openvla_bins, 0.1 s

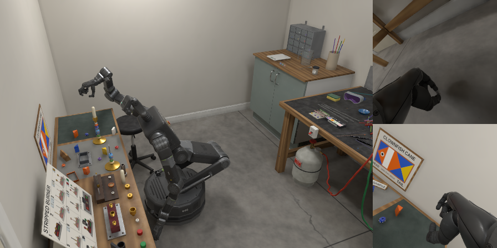R -708 -189 2043, -31 93 21, -79 -12 -60, 22, tips 16 21 106, 17 72 108, 6 43 74, -10 40 66, -22 39 60. L -245 882 2237, -2 81 58, 57 -47 68, 2, tips 15 -35 124, 16 -59 125, 7 -45 64, -10 -43 57, -22 -42 52. Base. Camera 1943, -1 -86 -51

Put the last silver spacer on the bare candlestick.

128 128 128 128 128 128 59 128 128 128 128 128 128 128 128 128 128 128 128 128 128 128 129 127 127 129 127 127 0 128 128 128 128 129 128 128 128 128 128 128 128 128 128 128 128 128 128
